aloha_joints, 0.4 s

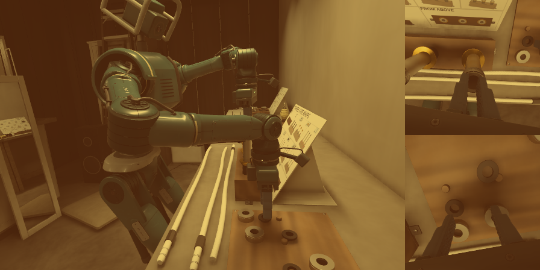R joints 58 60 -72 100 -107 82 38, 443 -314 64, 1 1 -100, 1 -100 -1, 54. L joints 103 -3 -98 81 -76 84 72, 407 -102 235, 1 1 -100, -19 -98 -1, 13. Torso joints 416. Base. Camera 394 -874 388, -18 96 -23, 98 16 -7
[1.804, -0.061, -1.710, 1.421, -1.325, 1.467, 1.257, 0.12, 1.005, 1.043, -1.253, 1.744, -1.868, 1.433, 0.665, 0.49, 0.416, 0.000, 0.000, 0.000]

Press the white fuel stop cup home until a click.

[1.788, -0.060, -1.724, 1.424, -1.338, 1.452, 1.257, 0.12, 1.006, 1.041, -1.252, 1.739, -1.866, 1.435, 0.661, 0.49, 0.415, 0.000, 0.000, 0.000]
